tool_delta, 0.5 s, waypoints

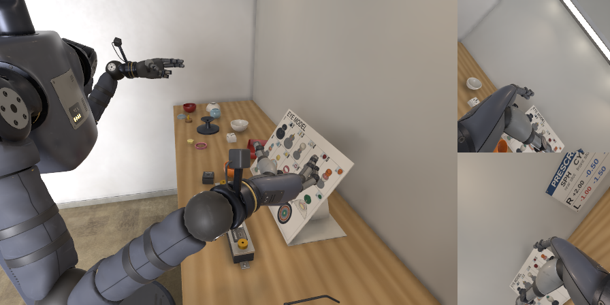R 113 262 459, 22 -10 97, 95 24 -19, 96, tips 15 -12 123, 23 106 124, 6 106 125, -10 40 66, -21 39 60. L -221 187 994, 79 -3 -61, -61 2 -79, 96, tips 15 12 123, 23 -106 124, 6 -106 125, -10 -40 66, -21 -39 59. Base. Camera 610, 0 49 87, 100 1 0

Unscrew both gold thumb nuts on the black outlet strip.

R500498501500500500500t500500500i499500500m500500500r500500500l500500500 L500502498500500500500t500500500i499500500m500500500r500500500l500500500 B530498426
